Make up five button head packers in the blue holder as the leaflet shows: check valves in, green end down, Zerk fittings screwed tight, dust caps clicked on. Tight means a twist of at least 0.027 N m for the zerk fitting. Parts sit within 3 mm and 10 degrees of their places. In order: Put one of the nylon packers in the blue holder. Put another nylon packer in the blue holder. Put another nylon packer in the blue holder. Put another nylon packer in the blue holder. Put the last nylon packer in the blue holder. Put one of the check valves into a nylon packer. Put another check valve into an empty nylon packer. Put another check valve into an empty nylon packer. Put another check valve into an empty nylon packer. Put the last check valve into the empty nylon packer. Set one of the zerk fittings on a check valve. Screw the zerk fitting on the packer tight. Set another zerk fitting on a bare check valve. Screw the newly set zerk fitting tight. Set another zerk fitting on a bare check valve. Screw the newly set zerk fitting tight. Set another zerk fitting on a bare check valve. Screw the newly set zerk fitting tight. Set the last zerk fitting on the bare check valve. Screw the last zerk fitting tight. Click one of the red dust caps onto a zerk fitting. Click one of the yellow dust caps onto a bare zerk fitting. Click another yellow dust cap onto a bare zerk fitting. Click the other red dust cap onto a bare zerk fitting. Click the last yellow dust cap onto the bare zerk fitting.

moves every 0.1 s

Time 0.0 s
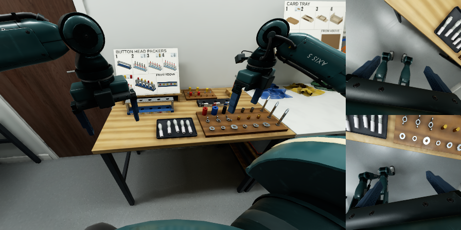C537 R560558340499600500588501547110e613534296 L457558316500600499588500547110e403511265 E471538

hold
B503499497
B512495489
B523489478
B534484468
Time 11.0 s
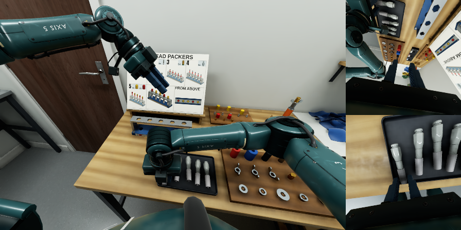C538 R490614300500600501600500493023e565555299 L493546343563577490515500599029e400511301 E508539

R501507500
R502503500
R502502500
R501504500
R500505500
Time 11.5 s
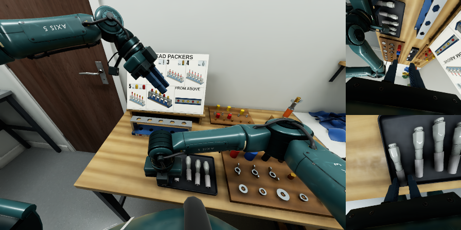C538 R490616300500600501600500493023e566556299 L493546343563577490515500599029e400511301 E508539

R500505500
R500503500
hold
hold
R500500500500500500488
hold
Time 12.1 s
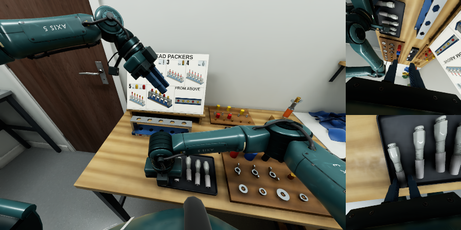C538 R490617300500600501600500493018e566557299 L493546343563577490515500599029e400511301 E508539

hold
hold
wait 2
R500490500
R500479500
R501468503502498500500
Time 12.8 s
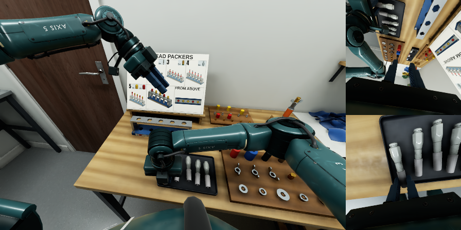C538 R491613300500600502600500493017e566554299 L493546343563577490515500599029e400511301 E508539

R502463507504495500500
R506464514509490501500
R509470521513485502500
R511475525516481502500
R511478526517480502500
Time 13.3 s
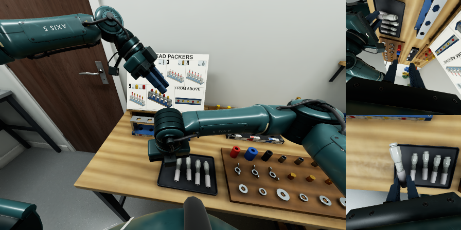C538 R494595309495598521599502516017e573542299 L493546343563577490515500599029e400511301 E508539

R511480526517481503500
R511479526517480503500
R511479525517480502500
R510479525517480503500
R510480524517481503500
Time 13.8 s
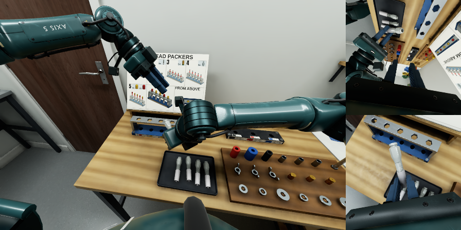C538 R501584323477585547586495551017e588536294 L493546343563577490515500599029e400511301 E508539

R510479525517481503500
R510479524517480503500
R510479523517480503500
R509479522517481502500
R509480521516482502500
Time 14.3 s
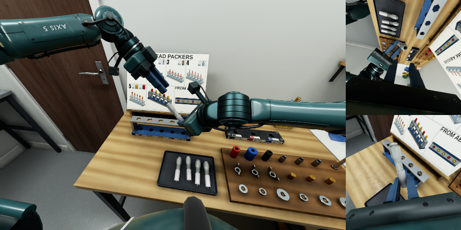C538 R506572336453565559563478574017e604535284 L493546343563577490515500599029e400511301 E508539

R507484517512485502500
R505489511509490502500
R503494506505495501500
hold
hold
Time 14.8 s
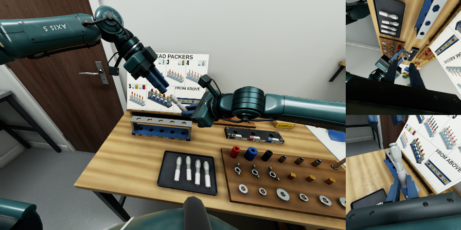C538 R509566341442555560551468580017e610535279 L493546343563577490515500599029e400511301 E508539

hold
hold
hold
R499501499
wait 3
L503506501500500499500
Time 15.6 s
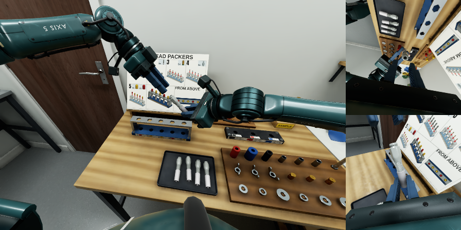C538 R509567341442556560551468580017e610535279 L493546343564577490515500599029e400511301 E508539

L507513502500500498500
L509516501
L509515500500500499500
L509512500
L508510499
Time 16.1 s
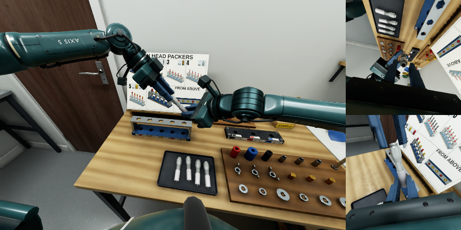C538 R509567341442556560551468580017e610535279 L498553343565575490515500599029e402514304 E508539

L505505499
hold
L500500500
L500500500500500500481
hold
hold
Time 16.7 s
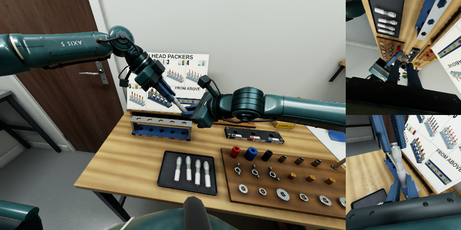C538 R509567341442556560551468580017e610535279 L499554343565575490515500599019e402514304 E508539

hold
hold
hold
R500500500500500500515
R500500500500500500506
hold
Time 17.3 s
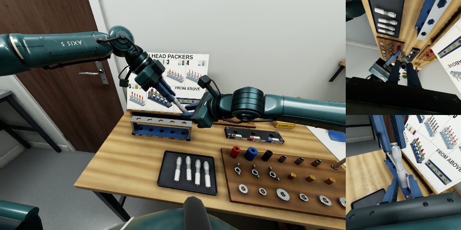C538 R509567341442556560551468580031e610535279 L499554343565575490515500599018e402514304 E508539

hold
hold
hold
R503497497
R508492491499500500500
R511493485496505500500 L496501502500500501500
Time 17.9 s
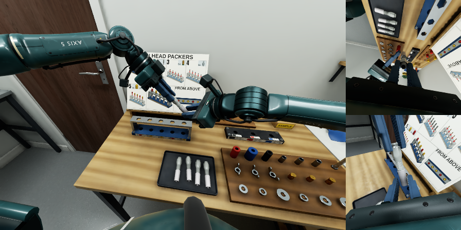C538 R510565339442556559551468580023e611534277 L499554343565575490515500599018e402514304 E508539

R508502480491512499500 L490503506501500504500
R503511480486517498500 L480507511502500509500
R498518482484520498500 L470510517502500514500
R495521484483521498500 L463512521502500518500
R494523484483521498500 L458514523503500521500e509488501
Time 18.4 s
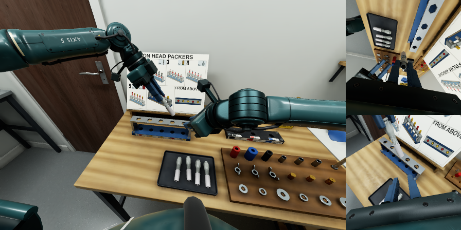C538 R511570330460570559571483568023e606533283 L488558349552585492515500599018e403512304 E508539

R494523484483521498500 L456515524503500522500e511487501
R494522483483520499500 L455513525503500522500
R494522483484520499500 L456512524503500521500
R493522482484521498500 L459511522503500520500
R493522482483521498500 L466510518503500517500
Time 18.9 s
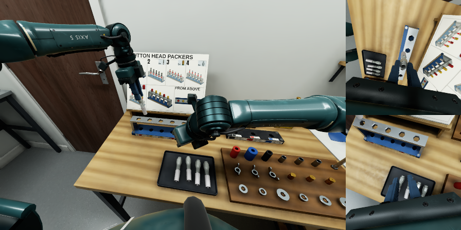C538 R507584320484590542594500535023e591535293 L462566363512599498515501599018e409508306 E508539

R493521482483520498500 L477507513502500512500
R493521481483520498500 L487504507501500507500
R493520481484520499500 L495501502
R492521481484520499500 L499500501
R492523483485519498500
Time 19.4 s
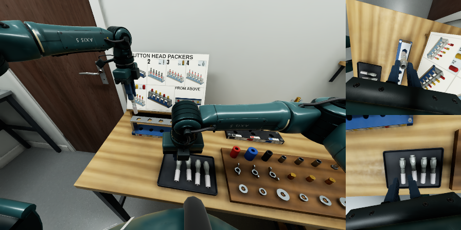C538 R503596309498599513600503497023e580541298 L455568367500600500515500599018e411508307 E508539

R494524487488515499500
R497522492494508500500
R499516497498502500500
R500508499
R500501500500500500500
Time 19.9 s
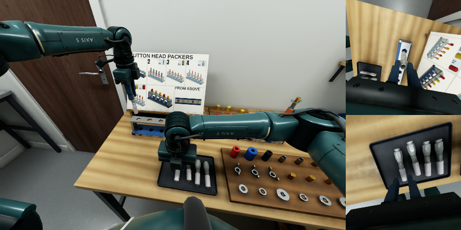C538 R501605305500600501598500482023e576548298 L456568367500600500516500599018e411508307 E508539

hold
hold
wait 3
R500500501
hold
hold
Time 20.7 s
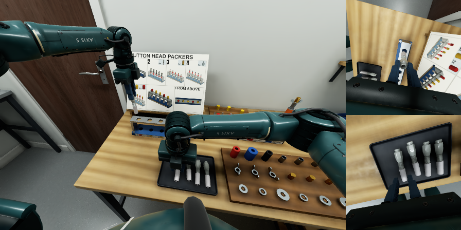C538 R501605306500600502598500482023e576548298 L456568367500600500516500599018e411508307 E508539

hold
R500509500 L501507501
R500518500 L502515502500499500500
R500521500 L502520503
R500519500 L502521502
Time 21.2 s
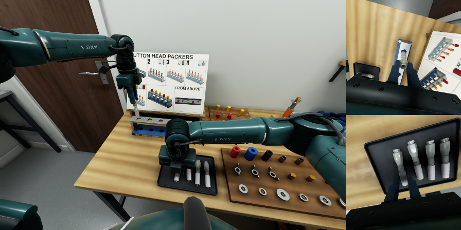C538 R501612306501600501598500482023e576551298 L456574368500600499515501599018e412510308 E508539

R500517499 L501521501
R500514500 L500520501e500506502
R500508500 L500523501e500507502
L501527500e500510503
L500528500e500510503
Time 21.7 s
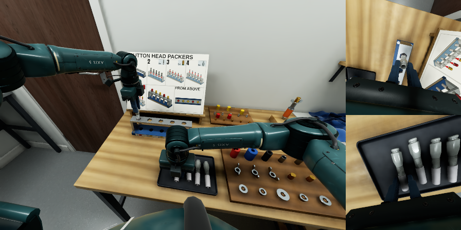C538 R501617306500600501598500482023e576554297 L457586368500600500515500599018e412515310 E508539

L500527500
L500522500
L500516500
L500511500
L500509500
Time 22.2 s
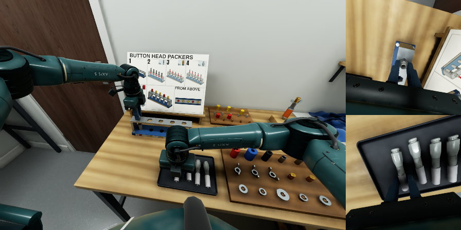C538 R501617306500600502598500482023e576554297 L457598368500600500515500599018e413520311 E508539

L500506500
hold
R500500500500500500488
hold
hold
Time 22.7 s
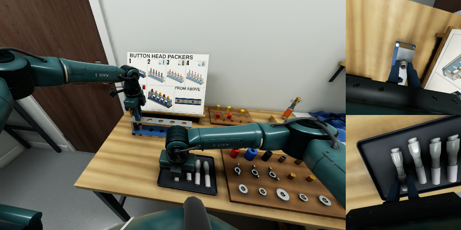C538 R501617306500600502598500482017e576554297 L457598368500600500515500599018e413520312 E508539

hold
hold
hold
L500500500
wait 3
R499490500 L500500500500500500515
R499478500 L500499500500500500511
R500467503502498500500 L500491500
R501462507505494501500 L501480499500500499500
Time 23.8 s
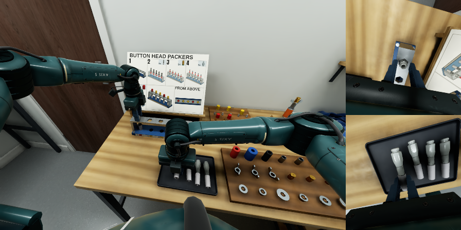C538 R501611306500600502598500482017e576549298 L457598368500600500515501599029e413520311 E508539

R503463513510488501500 L506466495500500496500
R504469519514482501500 L513458490499500492500
R504475522516480501500 L523457484498500487500
R504478523517479501500 L531460479497500483500
R504480522517479502500 L534463477497500482500e488492490
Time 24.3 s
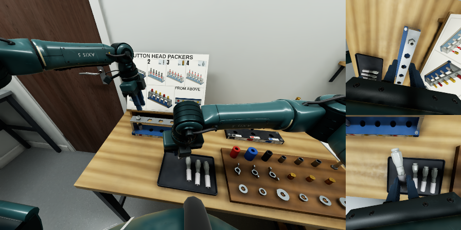C538 R503592316493596528599503516017e582538297 L466575361519598497515500599029e407514307 E508539

R504479522517479502500 L535462476497500481500
R503479522517479502500 L535462476497500481500
R502479522517479501500 L535462476497501481500
R503479521517479501500 L534462477497501481500
R503478520517479502500 L531465479497500482500
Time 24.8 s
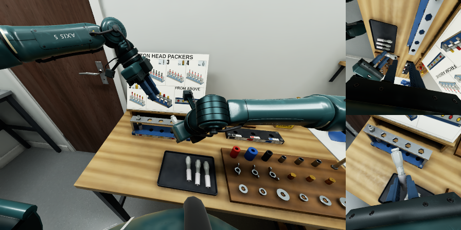C538 R505581328474582552585494553017e594534291 L485554348552585492515500599029e401512302 E508539

R502478520517479502500 L524473484498500486500
R502478520517479502500 L516482489499500491500e498498498
R502478520517479502500 L508491495e499497498
R502479518516480502500 Le499499499
R502483514513484501500
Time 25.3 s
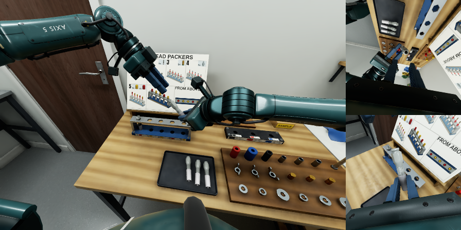C538 R506569338452564560562477575017e606533282 L493545343563577491515500599029e400511301 E508539

R502488510510488501500
R501494506505494501500
hold
hold
R500500499500500500500
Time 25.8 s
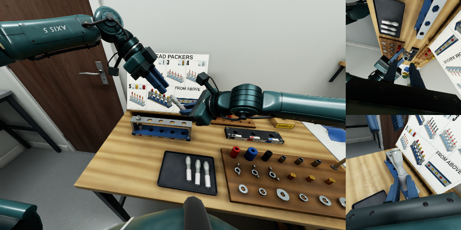C538 R507565342442556560551468580017e609533280 L493546343563577491515500599029e400512301 E508539

L501501500500500499500
R500500500 L504506501
L507512503499501498500
L509515503
L510514502
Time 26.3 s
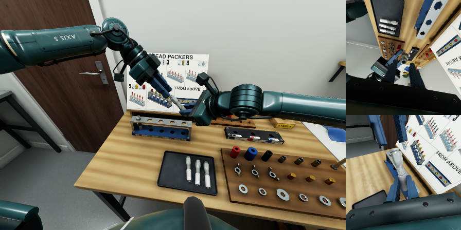C538 R507565341442556560551468580017e609533280 L496551344565575489516500599029e401514303 E508539

L510512499500500499500
L508510498
L504506499
hold
hold
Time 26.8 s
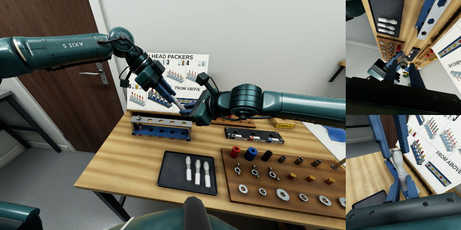C538 R507565341442556560551468580017e609533280 L499555343566575489516500599029e402516305 E508539

L500500500500500500480
hold
hold
hold
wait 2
R500500500500500500515
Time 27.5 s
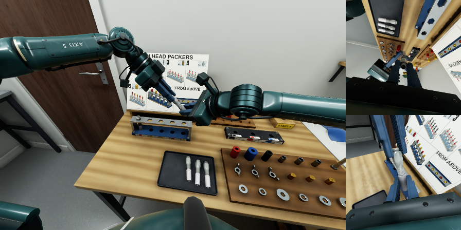C538 R507565341442556560551468580017e609533280 L499555343566575489516500599018e402516305 E508539

R500500500500500500506
hold
hold
R503497497
R508493491
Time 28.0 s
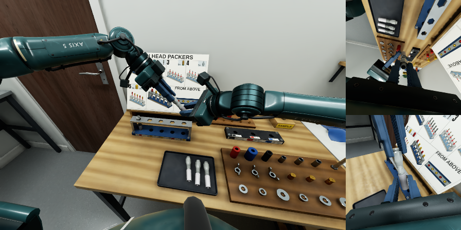C538 R508564340442556560551468580023e609533279 L499555343566575489516500599018e402516305 E508539

R512494485496504499500 L497501503500500503500
R512501481491511499500 L491505507501500507500
R509511480486516498500 L483510514502500512500
R505519483484518497500 L475515521503499519500e514487503
R502523484484519497500 L468518526504499524500e519483504
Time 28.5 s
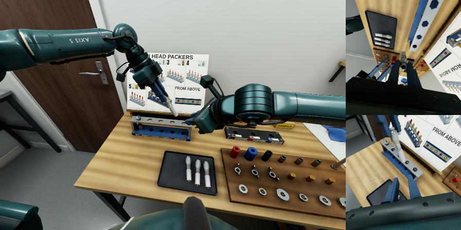C538 R513569331459570558569483570023e609530279 L490560351547588492515500599018e406512306 E508539

R501524484484519498500 L465518527504499526500e522485505
R501524484483519498500 L464518527504500526500e524489506
R502524484483520497500 L465517527504500525500
R501523483483519497500 L471514523503499521500
R500523483483519497500 L479510516503499515500
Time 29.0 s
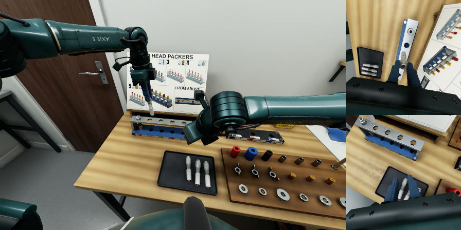C538 R513582321481588543590498544023e599531287 L472568364506600499514500599018e418507309 E508539

R501523482483519497500 L487506509502500509500
R501523482483519497500 L494502504
R500522482484519498500 L499500501500500501500
R499522482484519498500 L501500500
R500523482484518497500
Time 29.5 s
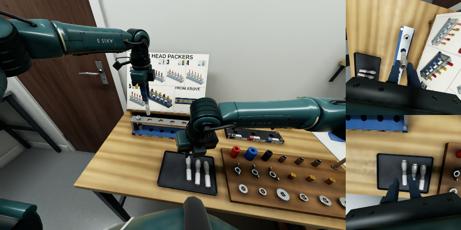C538 R513594312496599516600502509023e590536293 L470569366500600500514500599018e421507310 E508539

R500524483485517497500
R499524487489513498500
R500522493494507499500 L500500500
R500516497498503500500
hold
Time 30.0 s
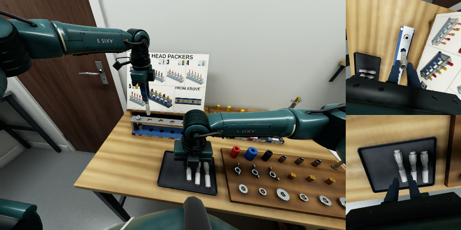C538 R513605307501600502600500492023e587543295 L470569366500600500514500599018e421507310 E508539

hold
hold
hold
R500509501 L500507500
R499519502 L500515500
R499521501 L500519500500501499500
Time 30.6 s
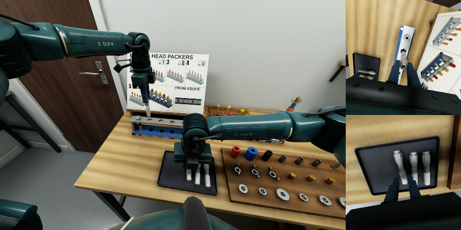C538 R512609307500600502600500492023e586545295 L470572366500600500514500599018e420508310 E508539

R500519500 L501519500
R500516500 L501519499
R500514500 L500519500
R500508500 L499523500
L500527500e502509504
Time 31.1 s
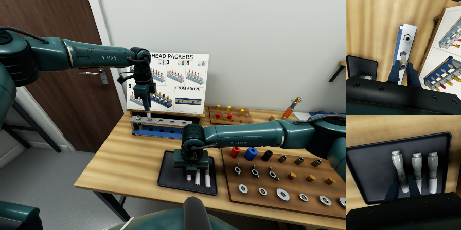C538 R512617307500600502600500492023e585549294 L470584366501600500515500599018e420513312 E508539

L500527500e503508504
R500500500 L501524500
L500519500
L500513500
L500510500
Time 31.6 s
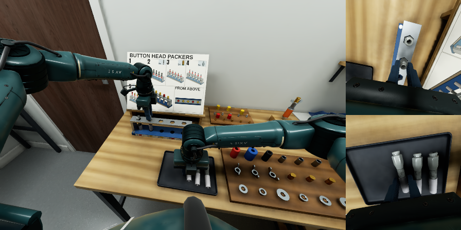C538 R512617307500600502600500492023e585550294 L470596366501600500515500599018e421518314 E508539

L500510500
L500506500
hold
R500501500499499500488
hold
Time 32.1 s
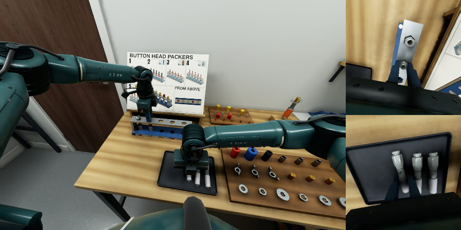C538 R512618307500600501600500492018e585550294 L470598366501600500515500599018e421519314 E508539

R500500500500500500500
hold
R500500500500500500493
R500500500500500500504
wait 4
R500490501 L500501500500500500515
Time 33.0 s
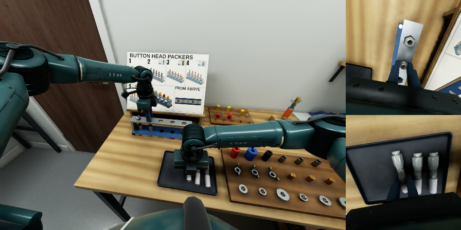C538 R512617307500600501600500492017e585550294 L470598366501600500515500599018e421519314 E508539

R500479501 L500500500500500500511
R499468503502498501500 L500492500
R499463505504495501500 L501481499
R499463512509490501500 L503468497499500497500
R498468518514485502500 L507460493499500494500
